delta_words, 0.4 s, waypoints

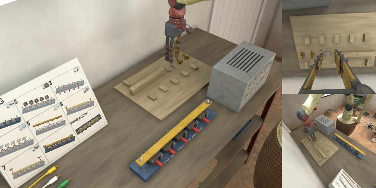R 151 772 1117, 0 100 0, -70 0 -71, 40. Base. Camera 1740, 0 67 74, 100 0 0

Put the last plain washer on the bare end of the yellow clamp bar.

R left 11 down 40 away 23 tipaway 0 B500500500
